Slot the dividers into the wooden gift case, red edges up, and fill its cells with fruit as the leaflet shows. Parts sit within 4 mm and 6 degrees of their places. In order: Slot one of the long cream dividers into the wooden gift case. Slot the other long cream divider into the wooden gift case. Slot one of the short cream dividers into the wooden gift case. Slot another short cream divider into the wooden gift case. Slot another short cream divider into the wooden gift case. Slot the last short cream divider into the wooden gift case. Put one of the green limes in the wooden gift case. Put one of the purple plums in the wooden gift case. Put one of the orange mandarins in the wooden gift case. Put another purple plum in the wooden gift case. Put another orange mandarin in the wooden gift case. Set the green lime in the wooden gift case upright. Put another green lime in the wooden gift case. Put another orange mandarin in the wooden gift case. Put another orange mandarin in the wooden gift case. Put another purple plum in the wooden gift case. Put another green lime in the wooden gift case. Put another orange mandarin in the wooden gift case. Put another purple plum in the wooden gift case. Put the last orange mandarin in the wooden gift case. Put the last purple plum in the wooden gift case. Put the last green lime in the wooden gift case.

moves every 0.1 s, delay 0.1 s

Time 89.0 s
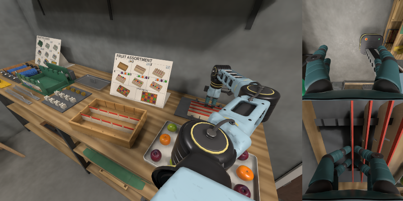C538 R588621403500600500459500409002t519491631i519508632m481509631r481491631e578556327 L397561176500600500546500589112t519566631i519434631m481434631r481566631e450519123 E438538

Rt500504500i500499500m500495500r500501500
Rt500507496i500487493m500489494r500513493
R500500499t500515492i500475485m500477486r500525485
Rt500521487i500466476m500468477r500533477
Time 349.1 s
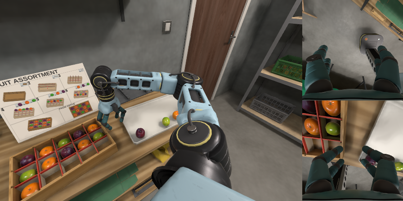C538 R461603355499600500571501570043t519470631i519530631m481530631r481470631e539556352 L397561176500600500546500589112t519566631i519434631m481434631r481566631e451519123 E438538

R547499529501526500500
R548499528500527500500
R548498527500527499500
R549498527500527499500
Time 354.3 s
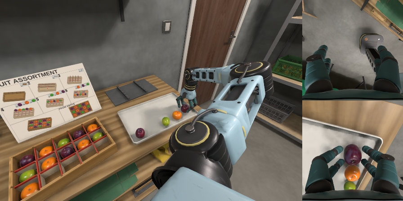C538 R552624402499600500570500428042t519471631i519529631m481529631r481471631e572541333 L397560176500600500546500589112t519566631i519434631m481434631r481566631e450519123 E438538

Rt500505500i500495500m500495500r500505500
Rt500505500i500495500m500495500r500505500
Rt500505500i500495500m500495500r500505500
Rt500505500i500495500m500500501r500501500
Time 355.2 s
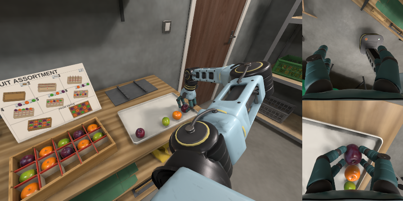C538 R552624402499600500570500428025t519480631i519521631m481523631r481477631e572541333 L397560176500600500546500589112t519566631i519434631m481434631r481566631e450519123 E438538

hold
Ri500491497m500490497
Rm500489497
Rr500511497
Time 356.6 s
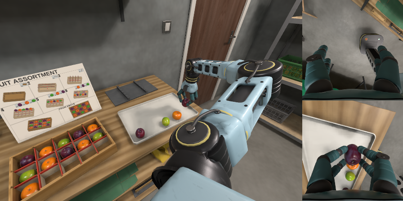C538 R550608401500600500571501430020t519482630i519518631m481522631r481478631e575537329 L397561176500600500546500589112t519566631i519434631m481434631r481566631e450519123 E438538

R448483463499484500500
R441493459499482500500
R438498457499481500500e500500500
R437500455499480500500
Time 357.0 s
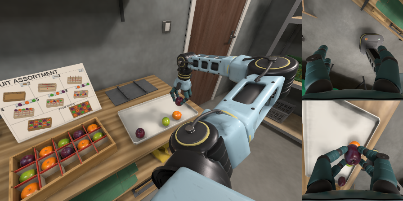C538 R535603390500600501582500443020t519482630i519518631m481522631r481478631e576534327 L397561176500600500546500589112t519566631i519434631m481434631r481566631e450519123 E438538

R437501455499480501500
R437500455499480501500
R437501455499480501500
R436501455499480501500
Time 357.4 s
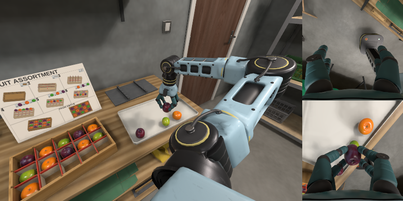C538 R516603377500600501592500461020t519482630i519518631m481522631r481478631e574535330 L397561176500600500546500589112t519566631i519434631m481434631r481566631e450519123 E438538

R436501455499480501500
R437500455499480501500
R437500455500481500500
R437500455500481501500
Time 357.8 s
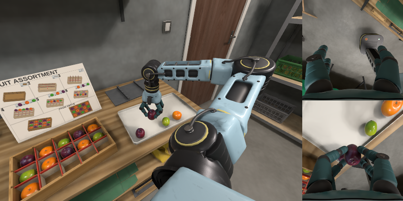C538 R496603363500600500598500481020t519482630i519518631m481522631r481478631e566539338 L397561176500600500546500589112t519566631i519434631m481434631r481566631e450519123 E438538

R437500455500481501500
R438500456499481501500
R438500456499480501500
R438500456499480501500
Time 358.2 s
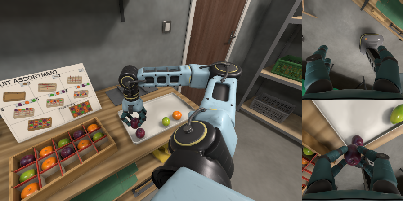C538 R477603350501600500600499502020t519482630i519518631m481522631r481478631e551550349 L397561176500600500546500589112t519566631i519434631m481434631r481566631e450519123 E438538

R438500456500480501500e428538518
R438500455500481501500e424533511
R438500456500481500500
R438499455500481500500
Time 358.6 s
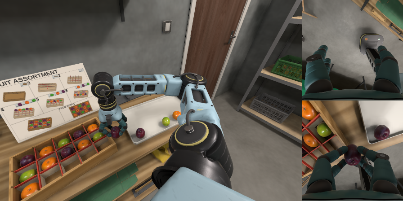C538 R458603336501600500597500522020t519482630i519518631m481522631r481478631e528562353 L397561176500600500546500589112t519566631i519434631m481434631r481566631e451519123 E438538

R438499456500481501500
R439499455500481501500e426508486
R439500456501480501500e430499482
R439500456501480501500
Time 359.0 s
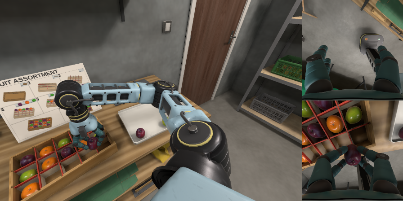C538 R439603323501600499591499542020t519482630i519518631m481522631r481478631e504566350 L398561176500600500546500589112t519566631i519434631m481434631r481566631e451519123 E438538

R439500457501481501500
R442502459500482502500
R446505462500484502500
R456509469500489502500
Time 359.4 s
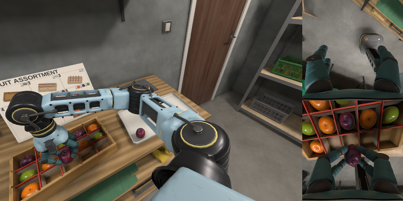C538 R418604308501600500579499561020t519482630i519518631m481522631r481478631e485565340 L398561176500600500546500589112t519566631i519434631m481434631r481566631e451519123 E438538

R468511477
R481510487
R491506494
hold
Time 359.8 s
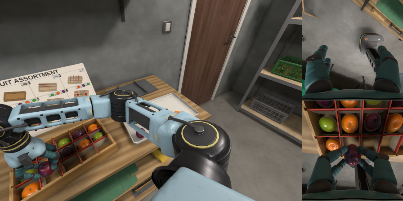C538 R410607302501600501576499565020t519482630i519518631m481522631r481478631e477565334 L398561176500600500546500589112t519566631i519434631m481434631r481566631e451519123 E438538

hold
hold
hold
hold
hold
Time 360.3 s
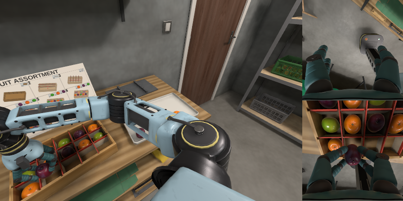C538 R409607302500600501576500565020t519482630i519518631m481522631r481478631e477565334 L398561176500600500546500589112t519566631i519434631m481434631r481566631e451520123 E438538

hold
hold
hold
R502499502
R503499502
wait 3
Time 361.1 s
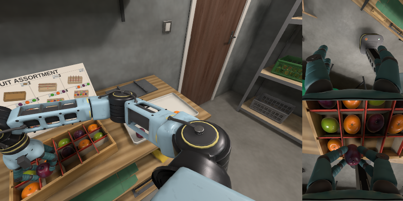C538 R409607302500600500576500565020t519482630i519518631m481522631r481478631e478565334 L398561176500600500546500589112t519566631i519434631m481434631r481566631e451520123 E438538

hold
R500508501499499500500
R500517502
R500523502
R501525501
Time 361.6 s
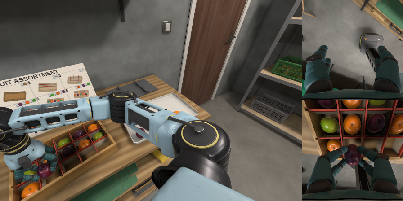C538 R409610303500600500576500566020t519482630i519518631m481522631r481478631e478567334 L398561176500600500546500589112t519566631i519434631m481434631r481566631e451520123 E438538

R501522500
R502518500500500500500t500504499i500492497m500490497r500510497
R502512500t500501500i500497499m500497499r500504499
Rt500499500i500501500m500501500r500499500
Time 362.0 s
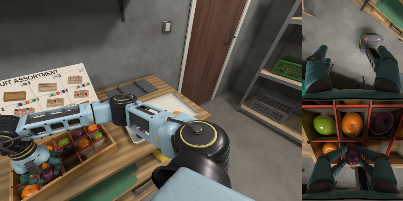C538 R409617303500600500575500566021t519482631i519518631m481522631r481478631e479569334 L398561176500600500546500589112t519566631i519434631m481434631r481566631e451520123 E438538

Rt500497500i500503500m500503500r500497500
hold
hold
Rt500498500i500502500m500499500r500501500
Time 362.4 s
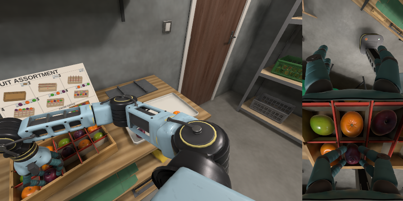C538 R409618303500600500575500566026t519479631i519521631m481525631r481475631e479569334 L398561176500600500546500589112t519566631i519434631m481434631r481566631e451520123 E438538

Ri500502500
Rt500498500i500502500
hold
hold
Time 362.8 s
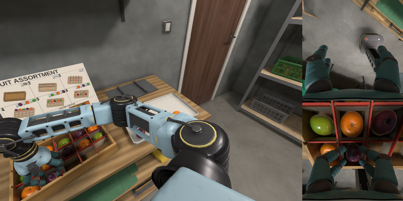C538 R409618303500600500575500566030t519477631i519523631m481524631r481476631e479569334 L398561176500600500546500589112t519566631i519434631m481434631r481566631e451519123 E438538

hold
hold
Rt500504500i500496500m500496500r500505500
R503499500
R504499500t500504500i500496500m500496500r500505500
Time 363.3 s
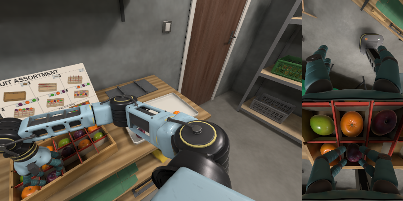C538 R409618302500600500575500566026t519479631i519521631m481521631r481479631e479569334 L398561176500600500546500589112t519566631i519434631m481434631r481566631e451520123 E438538

R505499500i500498500m500498500r500501500
R505499500t500503500i500495499m500495499r500506499
R505499500i500497500m500497500r500502500
R504501500i500496499m500496499r500505498
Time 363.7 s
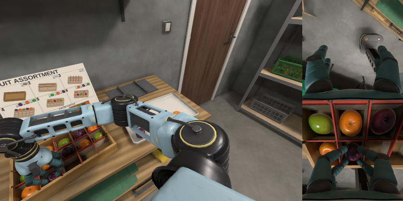C538 R410618302500600500575500566019t519482631i519517630m481517630r481483631e480569335 L398561176500600500546500589112t519566631i519434631m481434631r481566631e451520123 E438538

R503504500t500499500i500501500m500501500r500500501
R502505500t500500501i500500501m500500501
R502505500i500501501r500498501
R501504501t500501500
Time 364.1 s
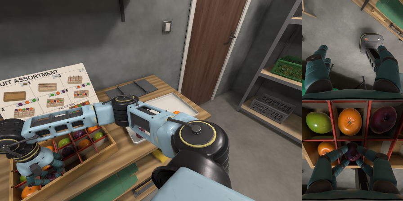C538 R411619302500600500575500566018t519482631i519517631m481517631r481483631e480570335 L398561176500600500546500589112t519566631i519434631m481434631r481566631e451520123 E438538

R498504501
R496502502
R495501502
R495501502
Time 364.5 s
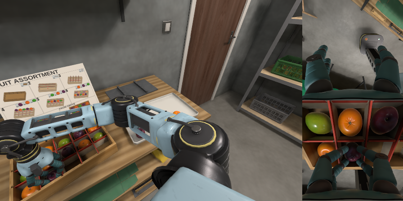C538 R409620303501600499575500566018t519483631i519517631m481517631r481483631e479570334 L398561176500600500546500589112t519566631i519434631m481434631r481566631e451520123 E438538

R497501501501500501500
hold
hold
hold
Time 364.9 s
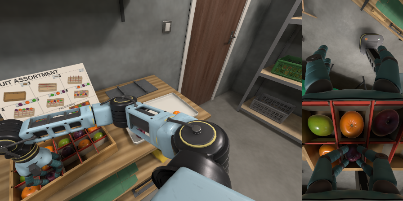C538 R409620303500600500575500566018t519483631i519517631m481517631r481483631e478570334 L398561176500600500546500589112t519566631i519434631m481434631r481566631e451520123 E438538

R501497501t500494500i500506500m500506500r500494500
R500494501m500507499r500493499
R501490501m500508499r500493499
R502488500m500504500r500497500
Rm500501500
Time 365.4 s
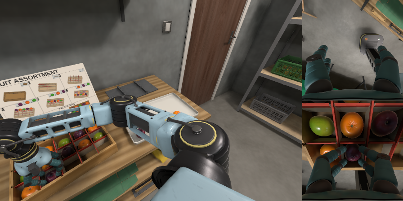C538 R409618303500600500575500566029t519477631i519523631m481524631r481476631e479569334 L398561176500600500546500589112t519566631i519434631m481434631r481566631e451519123 E438538

R502494500m500499501r500501501
Rr500501500
Rm500499500
hold
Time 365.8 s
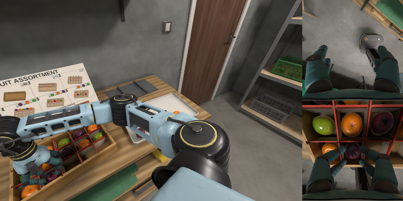C538 R409616303500600500575500566030t519477631i519523631m481523631r481477631e479568334 L398561176500600500546500589112t519566631i519434631m481434631r481566631e451519123 E438538

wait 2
R501487501t500489500i500511500m500511500r500489500
R503475502
R511466507
R522466513
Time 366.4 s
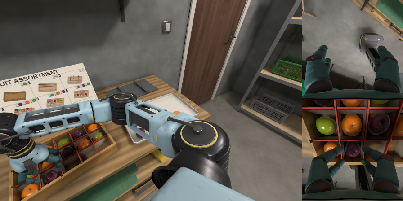C538 R410611303500600500575500566049t519467631i519532631m481532631r481468631e479566335 L398561176500600500546500589112t519566631i519434631m481434631r481566631e451519123 E438538

R537474523
R550485532500501499500
R558493538
R563498540499501499500
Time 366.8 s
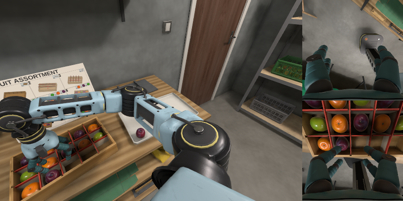C538 R422604311499600501576500565051t519467631i519534631m481534631r481466631e490565344 L398561176500600500546500589112t519566631i519434631m481434631r481566631e451520123 E438538

R564499541499501499500
R565500541
R565499541500501499500
R565500540
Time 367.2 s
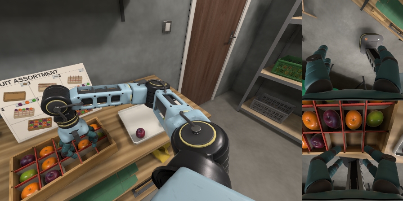C538 R441604324499600500576501565051t519467631i519534631m481534631r481466631e511563352 L398561176500600500546500589112t519566631i519434631m481434631r481566631e451520123 E438538

R564499540
R564499540
R564499541500501498500
R565499541
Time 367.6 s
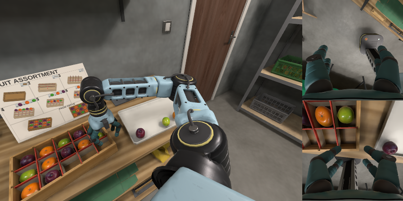C538 R460604337499600500577501564051t519467631i519534631m481534631r481466631e535558353 L397561176500600500546500589112t519566631i519434631m481434631r481566631e451520123 E438538

R565499541500501499500
R565499540
R564499540
R563499539500501499500
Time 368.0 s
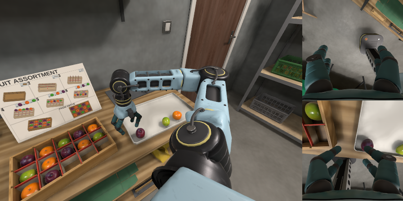C538 R479604350499600500577501563051t519467631i519534631m481534631r481466631e556548346 L397561176500600500546500589112t519566631i519434631m481434631r481566631e450520123 E438538

R563499540e546476466
R563498540e541479465
R564498540500501500500e535484466
R564499540
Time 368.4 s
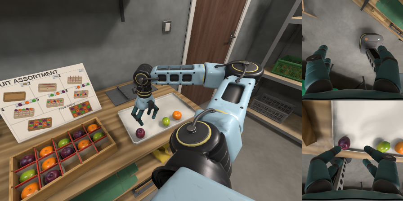C538 R501604364499600499578501563051t519467631i519534631m481534631r481466631e569540336 L397561176500600500546500589112t519566631i519434631m481434631r481566631e450519123 E438538

R564499540
R564499540501501499500
R563499540
R563500539501501499500e511497485
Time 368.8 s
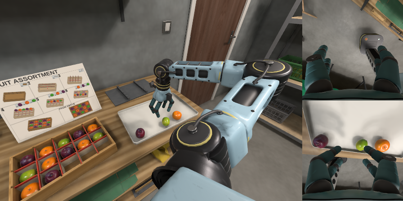C538 R518604375499600499578501562051t519467631i519534631m481534631r481466631e576537327 L397561176500600500546500589112t519566631i519434631m481434631r481566631e450519123 E438538

R558506536e507501491
R553514533
R541520525
R529521518
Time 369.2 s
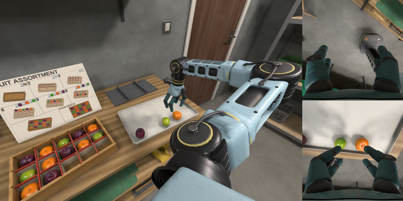C538 R534607386499600499579501562051t519467631i519534631m481534631r481466631e578537325 L397561176500600500546500589112t519566631i519434631m481434631r481566631e450520123 E438538

R517516510
hold
hold
hold
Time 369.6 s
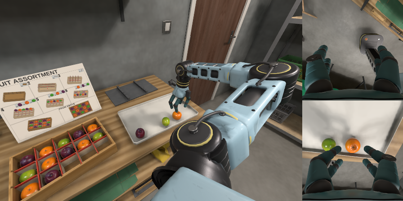C538 R538611388500600500579500562051t519467631i519534631m481534631r481466631e578538326 L397561176500600500546500589112t519566631i519434631m481434631r481566631e450519123 E438538

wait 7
R499499499
hold
R499500498
hold
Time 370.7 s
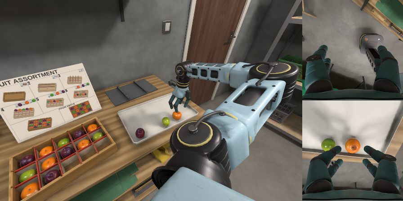C538 R538611388500600500579500562051t519467631i519534631m481534631r481466631e578538326 L397561176500600500546500589112t519566631i519434631m481434631r481566631e450519123 E438538

R500500499
hold
hold
R500511500
R501522500500501500500
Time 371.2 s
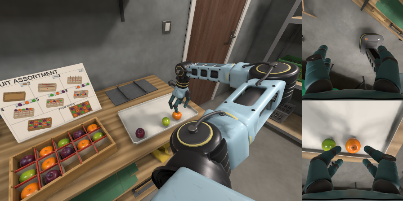C538 R538612388500600500579500562051t519467631i519534631m481534631r481466631e578538326 L397561176500600500546500589112t519566631i519434631m481434631r481566631e450519123 E438538

R501532501
R501534501
R501531500
R501525499
